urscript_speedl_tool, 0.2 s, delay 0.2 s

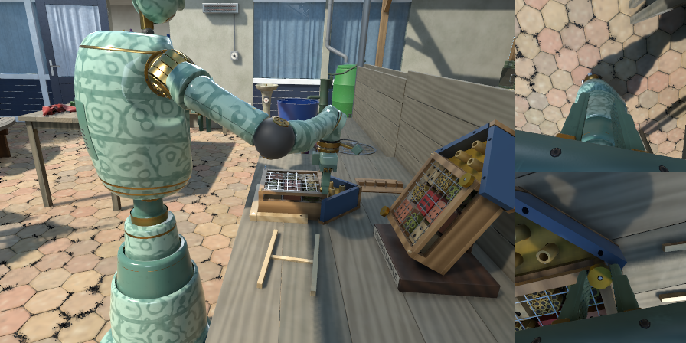R 212 406 978, -1 100 0, -11 0 -99, 27. L -235 352 1537, 0 100 -1, 88 -1 -47, 29. Base. Camera 514, 0 34 94, 100 -1 0

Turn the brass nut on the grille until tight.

speedl(in_tool([0.001, 0.000, -0.003, 0.00, 0.00, 0.00]), a=5) # right
rq_move(158) # right
speedl(in_tool([0.000, 0.000, 0.000, 0.00, 0.00, 0.00]), a=5) # left
rq_move(187) # left
set_base([0.000, 0.000, 0.00])
